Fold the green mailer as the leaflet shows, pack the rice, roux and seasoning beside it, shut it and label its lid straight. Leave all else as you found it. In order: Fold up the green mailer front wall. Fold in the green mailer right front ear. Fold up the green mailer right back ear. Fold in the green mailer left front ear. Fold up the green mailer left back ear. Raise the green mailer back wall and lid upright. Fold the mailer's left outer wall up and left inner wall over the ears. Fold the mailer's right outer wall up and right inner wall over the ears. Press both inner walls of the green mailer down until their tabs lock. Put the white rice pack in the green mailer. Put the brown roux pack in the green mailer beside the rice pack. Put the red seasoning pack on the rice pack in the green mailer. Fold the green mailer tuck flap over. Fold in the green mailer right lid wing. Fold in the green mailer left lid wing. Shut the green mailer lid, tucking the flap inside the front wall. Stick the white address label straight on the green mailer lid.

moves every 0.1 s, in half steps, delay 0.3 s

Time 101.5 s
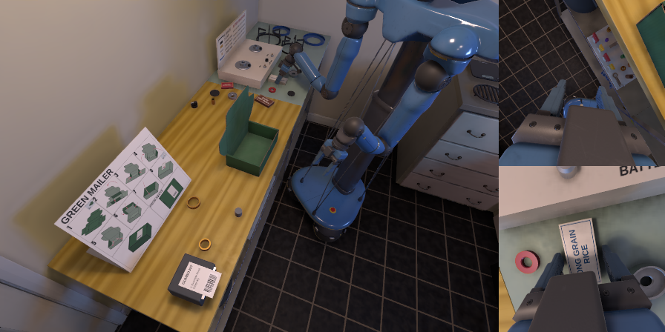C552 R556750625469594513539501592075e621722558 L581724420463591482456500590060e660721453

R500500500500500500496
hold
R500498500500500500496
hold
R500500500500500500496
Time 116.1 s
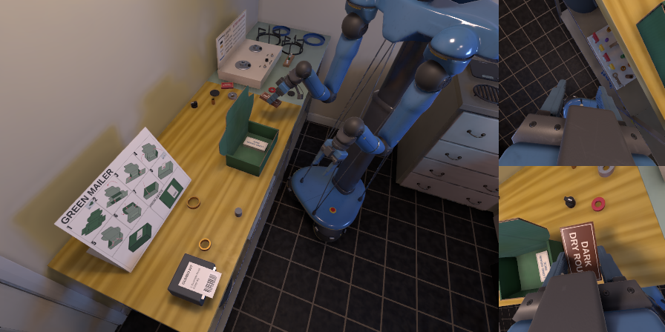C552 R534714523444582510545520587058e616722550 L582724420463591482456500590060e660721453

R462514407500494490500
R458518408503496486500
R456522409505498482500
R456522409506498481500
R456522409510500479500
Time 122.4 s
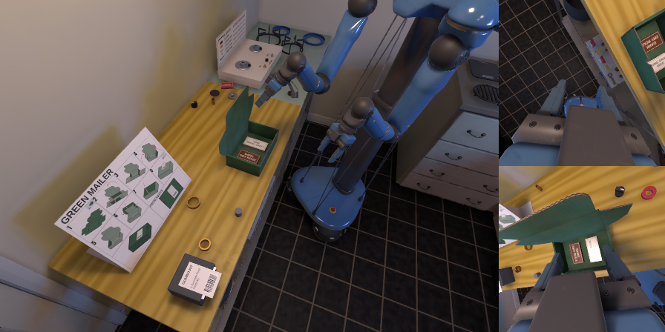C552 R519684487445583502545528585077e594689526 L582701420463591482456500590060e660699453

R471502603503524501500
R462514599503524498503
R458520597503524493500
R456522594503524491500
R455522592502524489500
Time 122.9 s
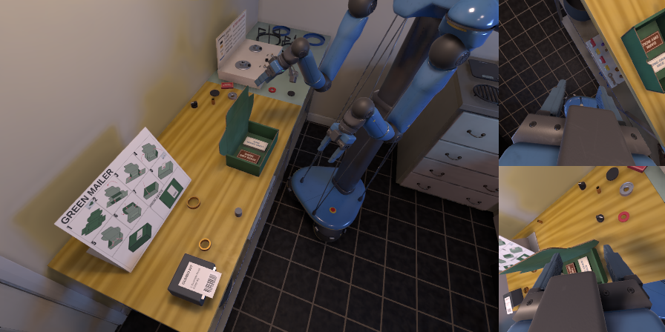C552 R518679515438577511555534576080e598694537 L582701420463591482456500590060e660699453

R455522592501526487503
R454522595500526486500
R456524594500524486500
R455524592498524487500
R455522592497526485503
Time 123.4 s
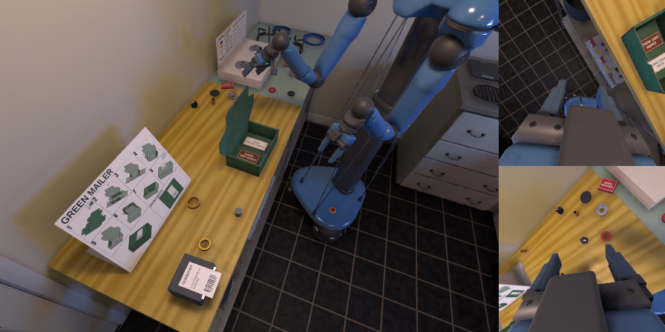C552 R505685541450583525574526561086e590692544 L582701420463591482456500590060e660699453

R456520591497526482500
R456522591497526482500
R455522592495526479500
R455522592494526477503
R456522591496526483500
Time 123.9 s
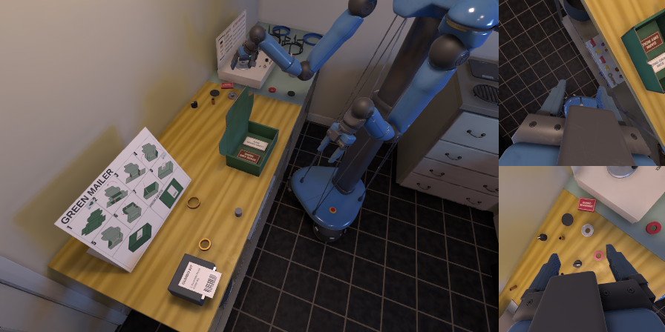C552 R493692567470589533590515541089e576686552 L582701420463591482456500590060e660699453

R456522591499524491500
R456522591501522497500
R457520586500520500500
R467514564499514503500
R478508542499508503500
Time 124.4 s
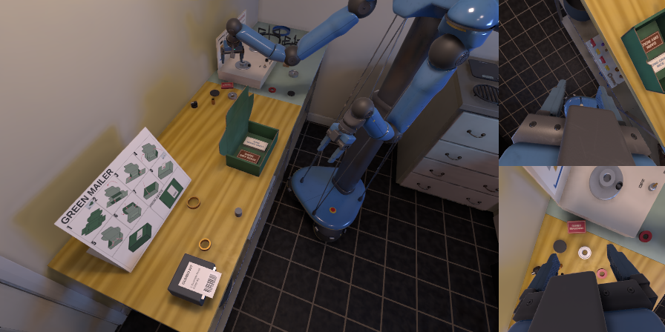C552 R481699593494594534599500517092e558671563 L581701420463591482456500590060e660699453

R489504520501504502500
R495500503
hold
hold
R500498500
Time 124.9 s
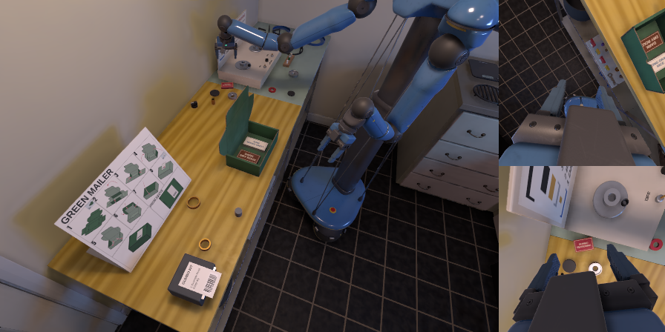C552 R473702609499594534600500505092e551661571 L581701420463591482456500590060e660699453

hold
hold
R498498501
hold
hold
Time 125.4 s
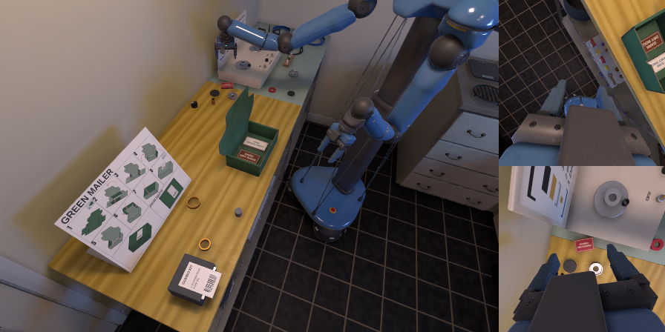C552 R473702608498594534600500505092e551661571 L582701420463591482456500590060e660699453

hold
R500504500 L500504500
R500516500e500516500 L500514500e500516500
R502530499e500534500 L501530502e499534498
R502544499e500544500 L500544500e501544502
R500552500e500544500 L500552500e507542503
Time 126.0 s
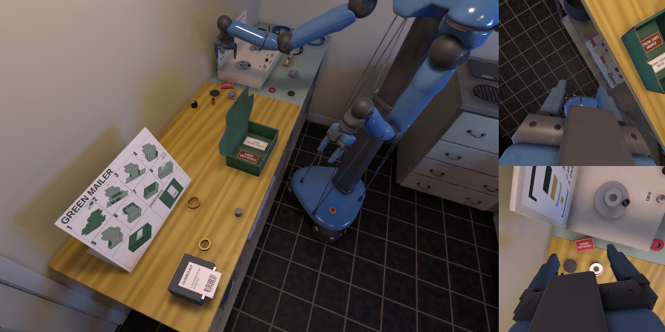C552 R473703609498594534600500505092e551661571 L581702420463591482456500590060e660699453

R500550500e500542500 L500550500e507542503
R500542500e500540500 L500542500e503540501
R500534500e498538501 L502534499e497540499
R501536502e500540500 L502536499e497540499
R500538500e500540500 L500538500e499540498
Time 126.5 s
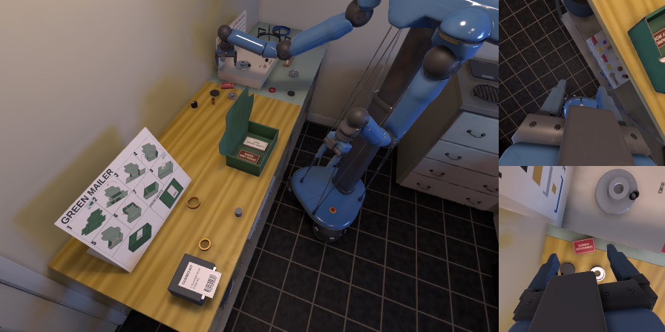C552 R473715608498594534600500505092e551672571 L581714420463591482456500590060e662709454

R500530500e498538501 L500530500e493540497
R500514500e498524501 L500514500e491526497
hold
hold
hold
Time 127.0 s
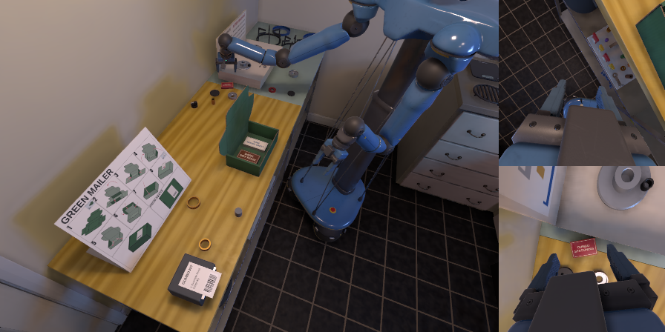C552 R473725608498594534600500505092e551682571 L582724420463591482456500590060e661720454

hold
R501514497
R501532497
R501556494
R502572492
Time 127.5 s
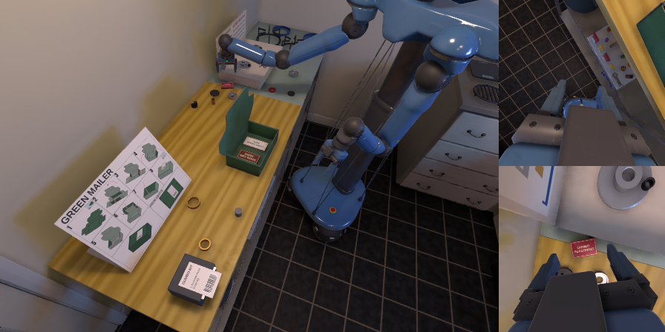C552 R473725609498594534600500505092e551683571 L582724420463591482456500590060e660721453

R502572492
R501562494
R502550499
R502540499
R500528500
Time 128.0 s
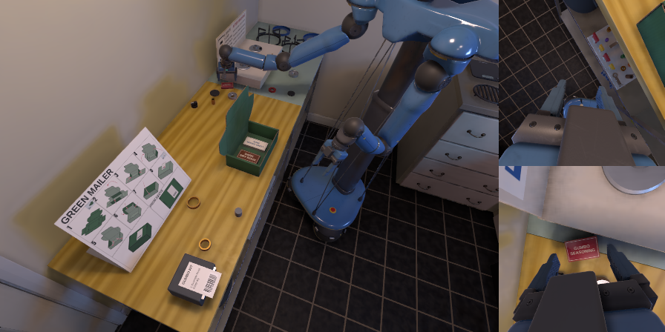C552 R473740607498594534600500505092e552686570 L581724420463591482456500590060e660721453

R500516500
R500506500
hold
hold
R501500502499500498496
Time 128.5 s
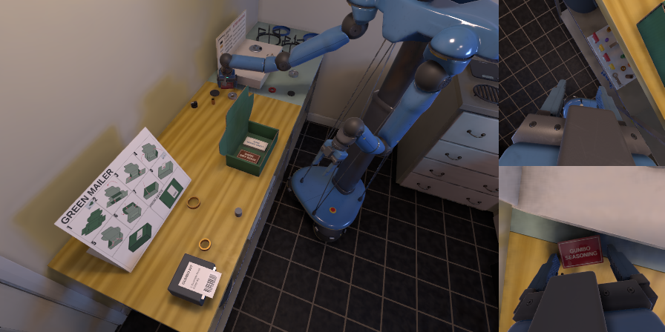C552 R473750607498594534600500505092e552685570 L581724420463591482456500590060e660721453

R501500502
hold
hold
hold
R502500499500500500496
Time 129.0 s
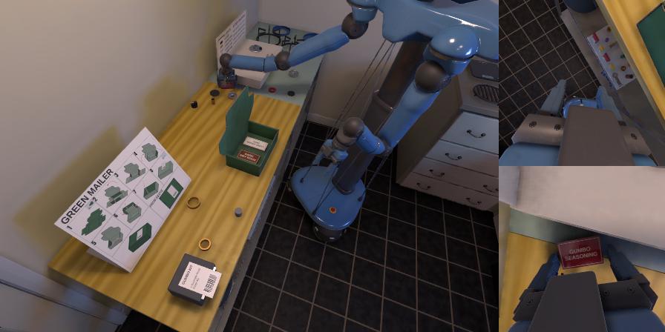C552 R473751607499594534600500505092e551685570 L581724420463591482456500590060e660721453

hold
R500498500500500500496
hold
R500500500500500500496
hold
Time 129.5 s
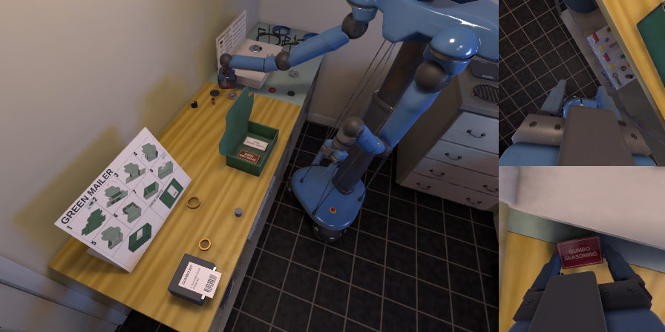C552 R473751607499594534600500505080e552685570 L582724420463591482456500590060e660721453

R500500500500500500496
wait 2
R500498500500500500506
R501490497
R501478494
R500458490
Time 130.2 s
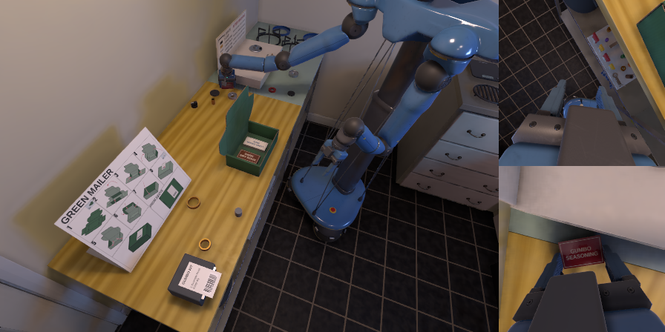C552 R473750607499594534600500505076e551684570 L582724420463591482456500590060e660721453

R500444486
R499440484
R500442486500500500500
R499454488
R500470493
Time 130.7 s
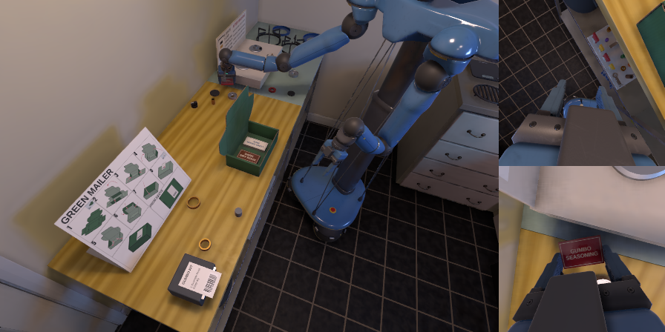C552 R473741604499594534600500505076e552686569 L581724420463591482456500590060e660721453

R501486497
hold
hold
hold
hold
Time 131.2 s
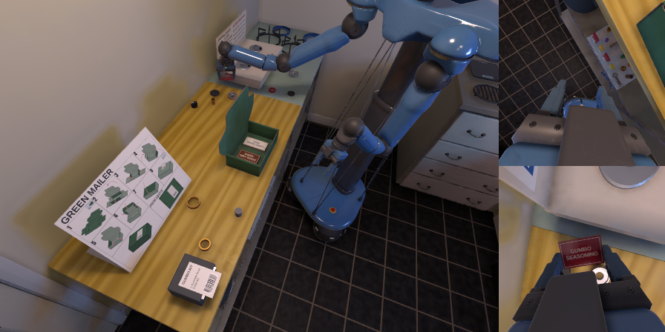C552 R473732602499594534600500505076e552686568 L581724420463591482456500590060e660721453

R500494500 L500496500
R500484500e500486500 L500484500e500486500
R500468500e500468500 L501468502e500468500
R500454500e500458500 L503454501e497458499
R503448501e500458500 L503450501e493458497
R503452501e500460500 L500452500e494460499
R500458500e500460500 L500458500e497460499
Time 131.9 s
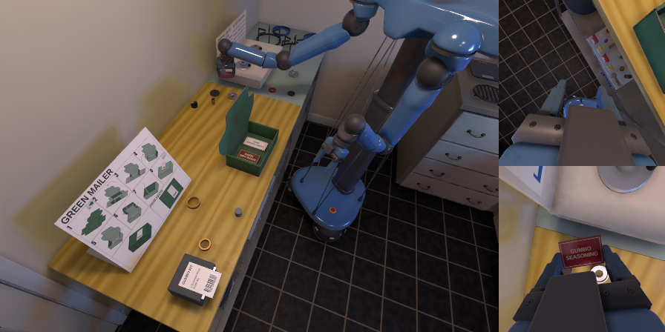C552 R473727602499594534600500505076e552682568 L581719420463591482456500590060e660718453

R500464500e500460500 L500462500e501460502
R500462500e500460500 L500462500e501460502
R500460500e500460500 L500460500e500460500
R500466500e500462500 L500468500e506462501
R500482500e502472499 L502484499e511470505
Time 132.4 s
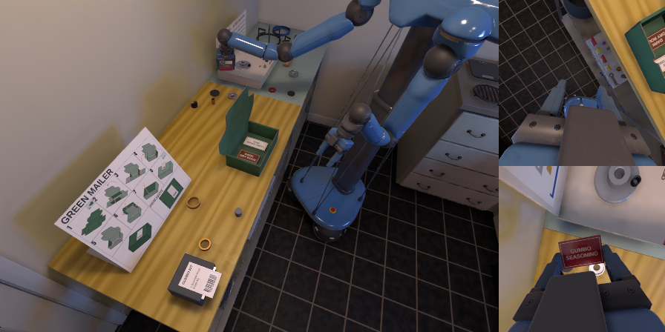C552 R473715602499594534600500505076e552671568 L582707420463591482456500590060e659707453

hold
hold
hold
R500498500
L500498500
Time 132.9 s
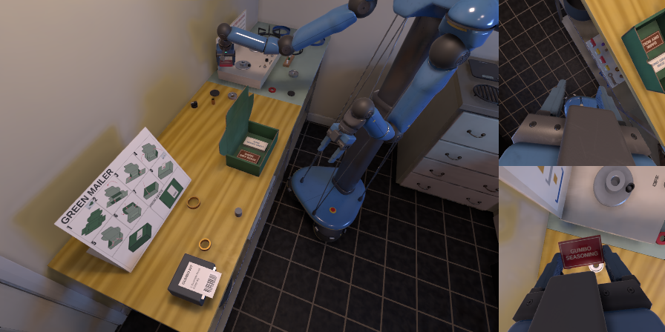C552 R473709602498594534600500505076e552663568 L582701420463591482456500590060e661699453

B501503497
B504510489
B507519478
B510527467
B514535458
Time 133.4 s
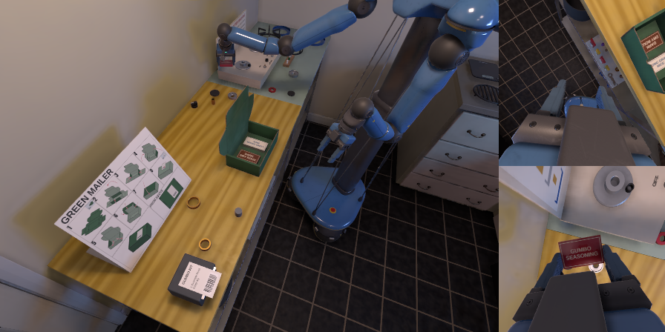C552 R474709603499594534600500504076e552663568 L581701420463591482457500590060e660699453

B517542449
B520549442
B522553436
B525556430
B527559426
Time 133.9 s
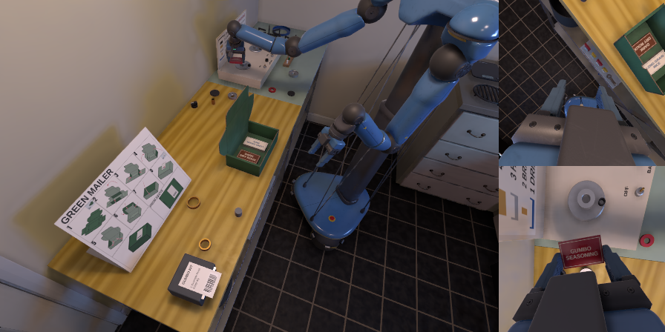C552 R490709611504594534599500489076e561663565 L568701414460591488471500596060e653699437

B527562424
B527562423
B527562423
B526560426
B525557429
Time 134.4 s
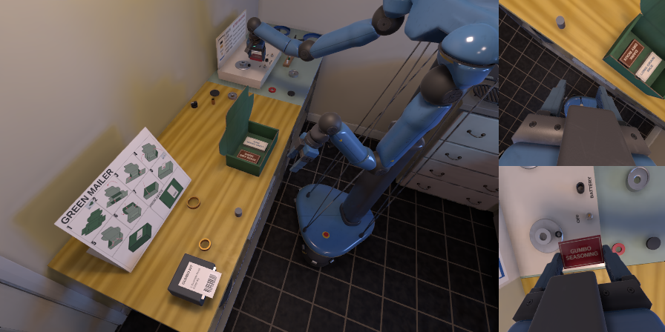C552 R522709620513594531592500462076e577663557 L543701409459591500498500600060e631699408

B523553434
B521549440
B518543447
B514536456
B511528465
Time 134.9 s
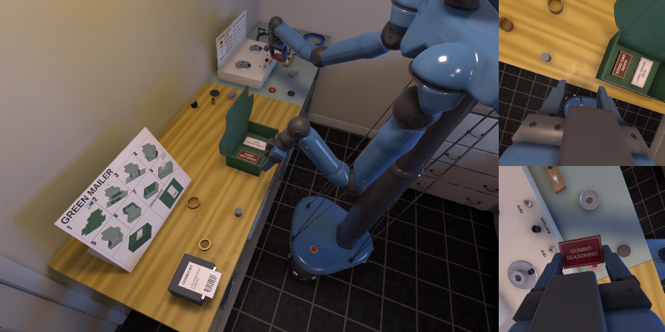C552 R554709620521594527579500438076e591663544 L517701411460591511526499597060e602699387

B507521475
B504512485
hold
hold
hold
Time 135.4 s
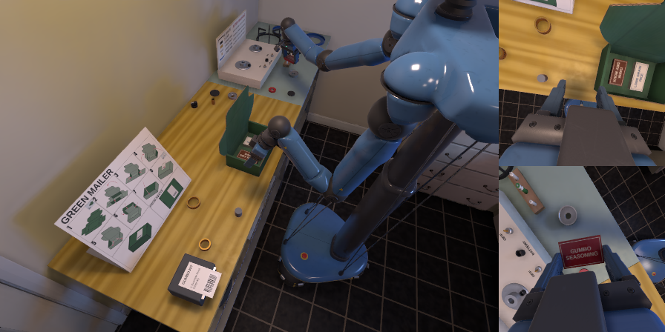C552 R570709616525594524569500428076e597663535 L505701415462591516539499592060e583699378

hold
hold
hold
R493500483500494500500
R487502468500486500500
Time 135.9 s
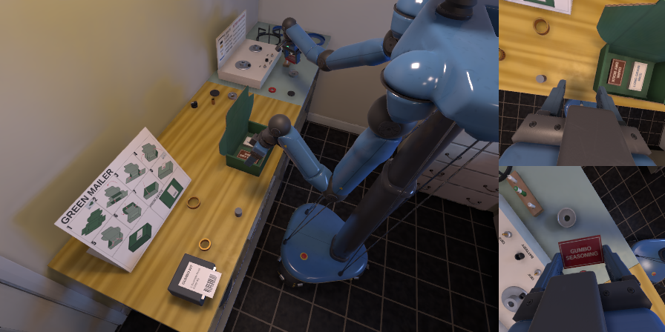C552 R572709617525594523569500428076e597663535 L505701416462591516539500592060e582699378

R478508444500478500500
R470510426500470500500
R468510415500466500500
R466508412500464500500
R464510413499464498500
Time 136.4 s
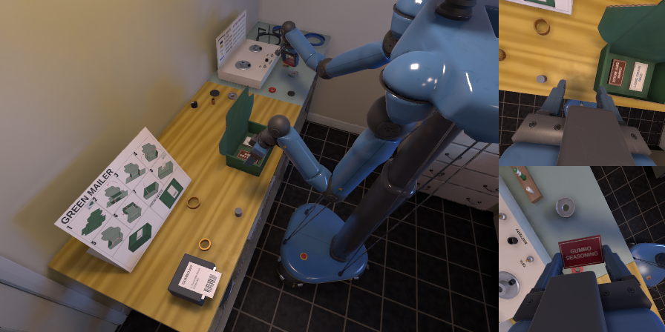C552 R567710608521594526578500437076e598670529 L505701415462591516539500592060e582699378

R465510415499466498500
R465510415500466500500
R467512414500464500500
R467510414498464501500
R464510413498466501500
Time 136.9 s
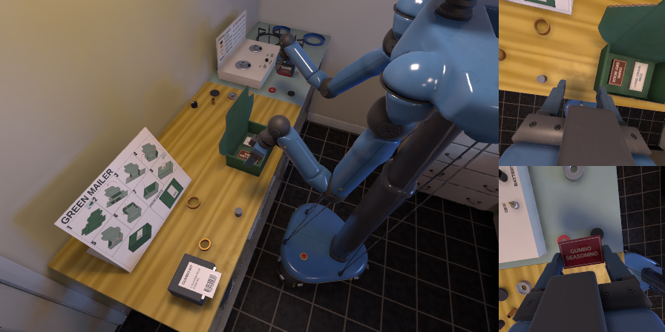C552 R558713584511594532594500467076e601684511 L505701415462591516539500592060e582699378

R464510413500466500500
R464510413500464500500
R464510413500464500500
R464510413499466498500
R466510412497466499500
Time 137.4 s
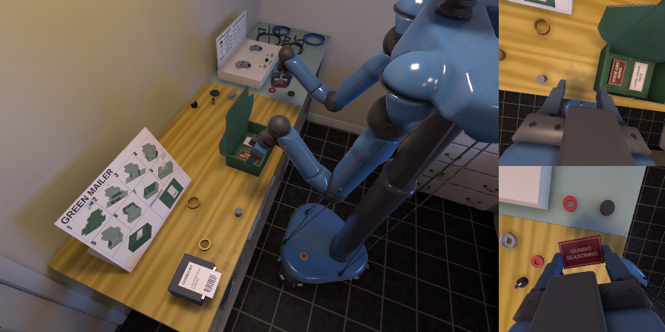C552 R548716560500594535600500500076e605691495 L505701415462591516539500592060e582699378

R466510412498466501500
R464510413500464500500
R466510412500464500500
R466510412498466501500
R466510412498466501500
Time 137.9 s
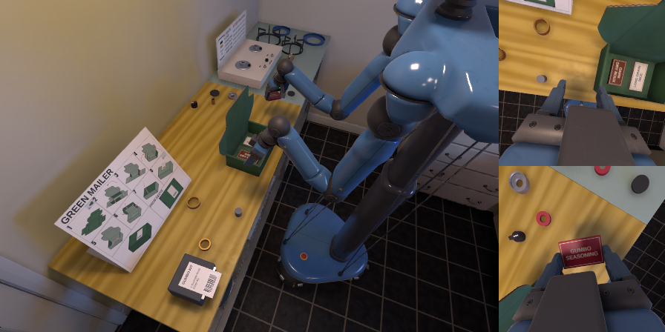C552 R538719535489594532594500533076e610695485 L505701415462591516539500592060e582699378

R466510412500464500500
R466510412500464500500
R466510412498464501500
R466510409498464501500
R466508409500464500500
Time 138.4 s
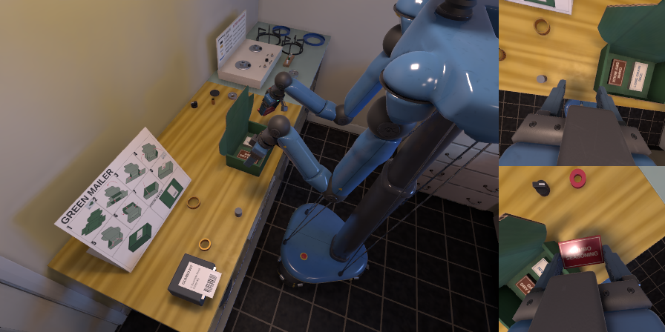C552 R528721511479594527578499563076e612697478 L505701415462591516539500592060e582699378

R464510410500466500500
R467518414498466501500
R470532421498468501500
R482560449500480500500
R494584480500492500500
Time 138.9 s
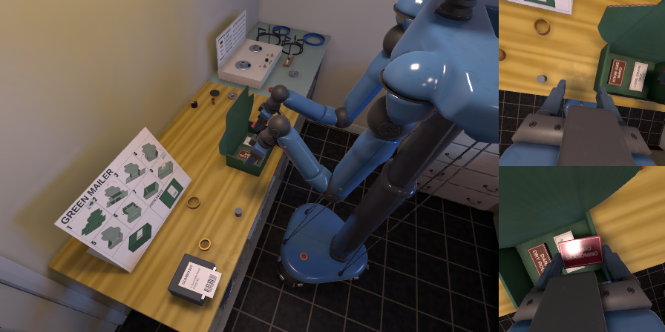C552 R518725486471594518552499585076e611696473 L505701415462591516539500592060e582699378

R501574497498498501500
R501550502
R501530502
R501516502500500500515
R501506502
